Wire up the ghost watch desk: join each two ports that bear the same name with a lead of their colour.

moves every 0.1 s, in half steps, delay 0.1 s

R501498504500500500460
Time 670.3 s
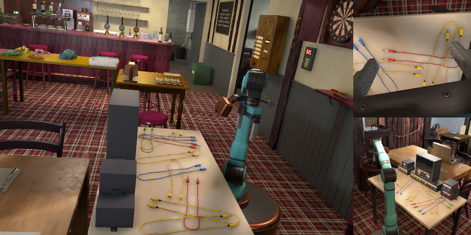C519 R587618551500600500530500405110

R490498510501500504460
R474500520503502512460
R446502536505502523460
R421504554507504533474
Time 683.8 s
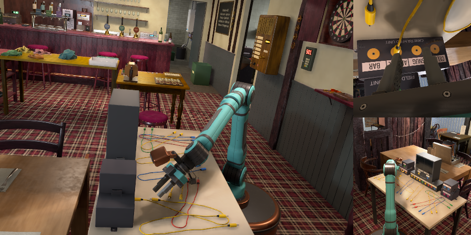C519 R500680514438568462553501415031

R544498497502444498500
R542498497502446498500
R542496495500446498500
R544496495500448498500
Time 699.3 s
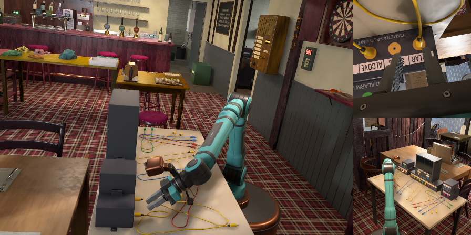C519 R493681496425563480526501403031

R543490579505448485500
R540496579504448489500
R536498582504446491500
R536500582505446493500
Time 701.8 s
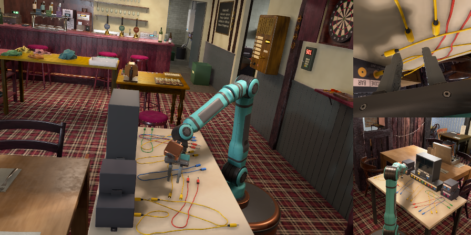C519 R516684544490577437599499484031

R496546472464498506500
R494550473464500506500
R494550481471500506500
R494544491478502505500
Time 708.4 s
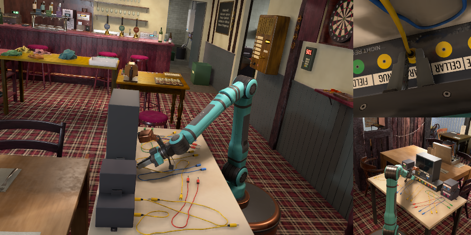C519 R472689582419557490512500401012

R507496503
hold
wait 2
R505496503500500500519
R503496503
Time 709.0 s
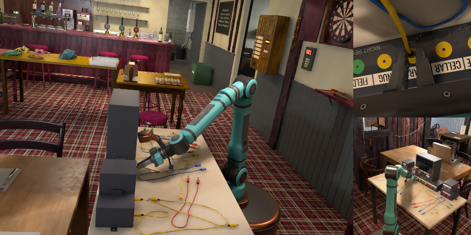C519 R472689582419557490512500401012

hold
R502496502
R514482497500500498500
R528464490499502496500
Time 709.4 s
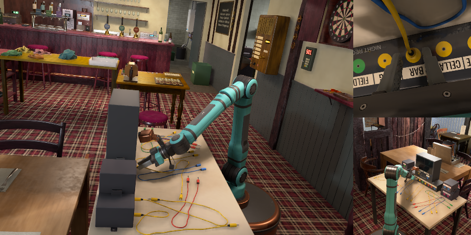C519 R473689582419557490512501401031

R549448463500502490500
R564444435502504481500
R571456403503506477500
R575470382503506475500
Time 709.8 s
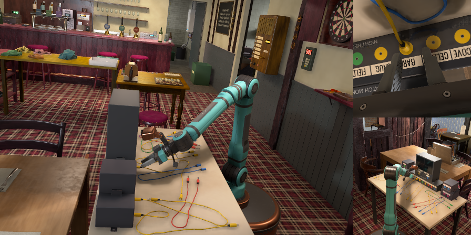C519 R478683578421560491511500401031

R574488370501506477500
R575500363502506479500
R573504362500508482500
R573508362500508482500
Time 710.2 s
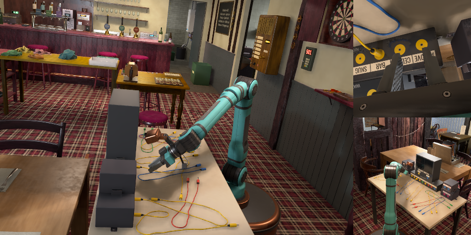C519 R489680560428569495508500400031

R569508365501508484500
R566510369501506484500
R558508387499506486500
R547506412499504488500
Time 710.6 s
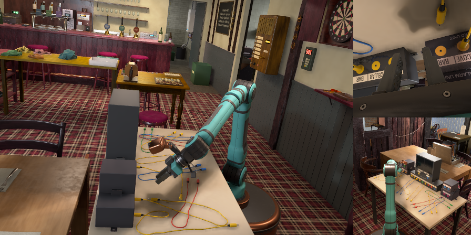C519 R499682539434576498504501400031

R531502444
hold
hold
hold
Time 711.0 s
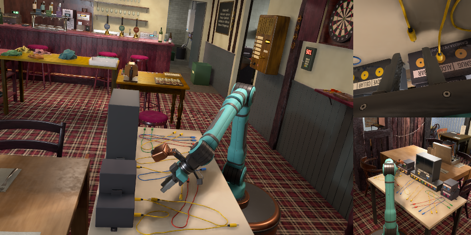C519 R505683528438579499502500400031

hold
hold
R495504503499500506500
R488512503499500513500
R480526502499500523500
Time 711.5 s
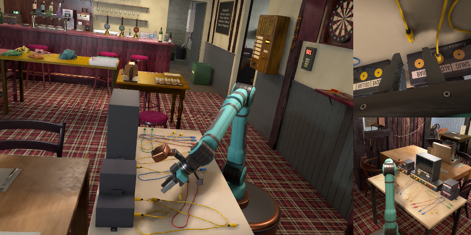C519 R505683527438579499502500400031

R472536502498500531500
R468544503500500537500
R470550502500498537500
R478548503498498531500
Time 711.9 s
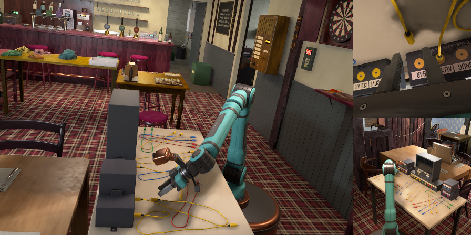C519 R501688527428570499502500400031

R488544501499498523500
R496530501
R500516502500500508500
hold
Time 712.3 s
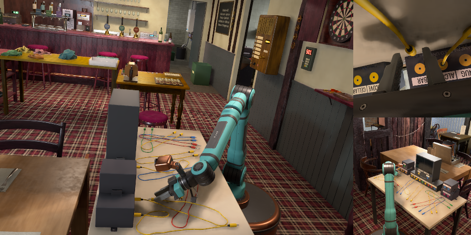C519 R498695527419559498502500400031

hold
hold
hold
R500496502500500500469
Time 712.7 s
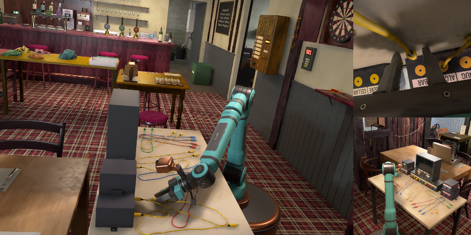C519 R498696527418558498502500400031

hold
hold
hold
hold
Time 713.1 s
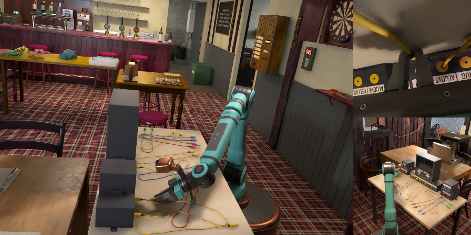C519 R498696527418558498502500400011

hold
R499480506500500498500
R495462513499498496500
R484438530500496490500
R474424551499494486500
R458426572500494482500
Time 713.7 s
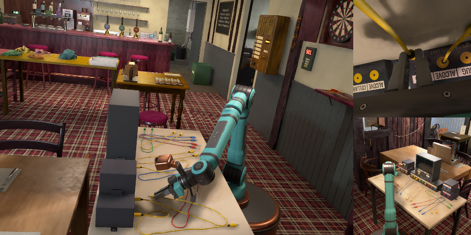C519 R497692529419559498503500400010

R448436593501492484500
R441458607500490492500
R438480613498488502500
R442504611499490513500
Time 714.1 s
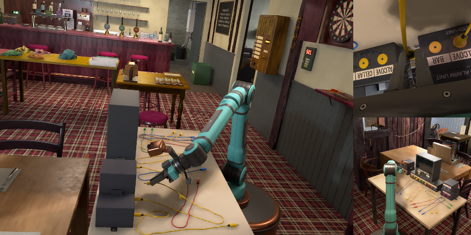C519 R490683540425566495507500400010

R450522599498490521500
R463534573498494519500
R475540544
R486530521499498506500
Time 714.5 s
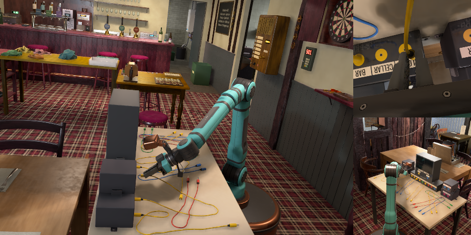C519 R482685556421560490512500401010

hold
hold
R501500504
hold
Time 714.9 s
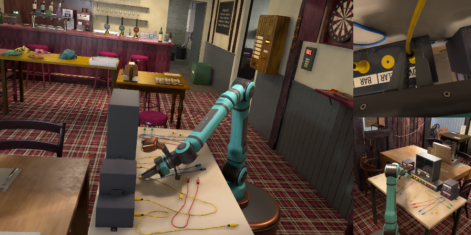C519 R480689558419558489513500401010

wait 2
R496496501
R492496502
R486496501
R484498499
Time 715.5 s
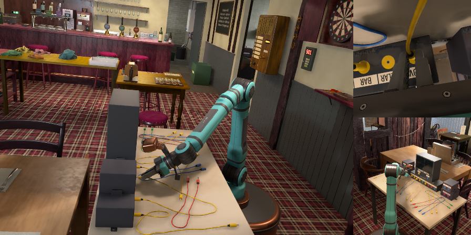C519 R480689558419558489513500401010

R479498498
R479496498498500502500
R484496499
hold
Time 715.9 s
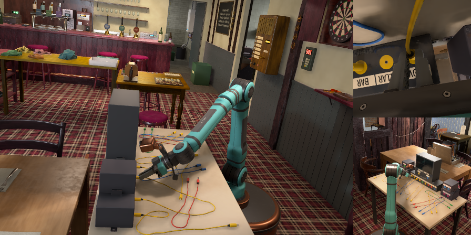C519 R478689558419558489513500401010

hold
hold
R487496499500502502500
R481496498499502504500
R479496498
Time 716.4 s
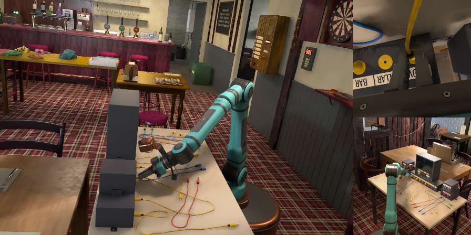C519 R476689558419558489513500401010

R484496499499502504500
hold
hold
hold
